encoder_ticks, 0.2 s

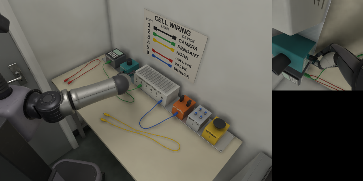R joints 93 58 48 81 50 2 49, 633 -294 46, 95 31 -5, -5 -3 -100, 1, tips 13 30 104, 13 49 106, 6 38 52, -8 36 47. Torso joints 770. Base. Camera -322 -556 905, 68 11 -72, 16 -99 -1
3104,2704,2597,2971,2619,2073,2610,1,13,30,104,13,49,106,6,38,52,-8,36,47,770,0,0,2048

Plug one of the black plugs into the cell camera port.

3101,2706,2602,2971,2617,2075,2610,4,12,27,104,13,52,106,6,38,53,-8,36,47,770,0,0,2048
